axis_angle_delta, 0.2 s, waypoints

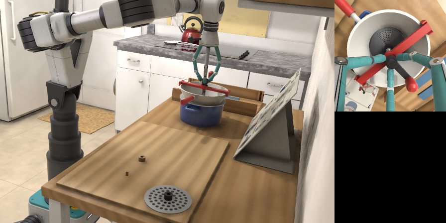R 570 164 179, 0 9 -100, -21 97 9, 25, tips 0 -17 197, 17 11 199, -18 11 198. Base. Camera 861 -1174 531, -29 89 -35, 94 34 8

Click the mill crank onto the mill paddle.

position: 0.0 0.0 0.1; gripper: 2.9; thumb: 0.0 -0.3 0.2; index: 0.2 0.0 0.1; middle: -0.1 0.0 0.1
base: 0.0 0.0 0.0
